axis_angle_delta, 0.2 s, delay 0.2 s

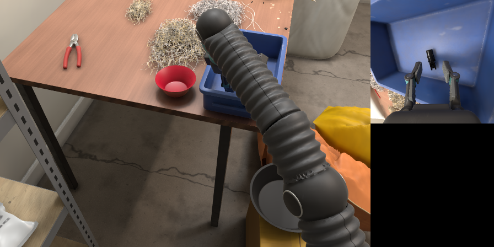R 489 -608 44, -17 -40 -90, 2 91 -41, 48. Camera 411 101 649, 19 -64 -75, -96 -28 -1

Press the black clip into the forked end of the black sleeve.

position: -0.6 0.0 0.3; rotation: -0.08 -0.54 -0.84 35.7; gripper: 5.6
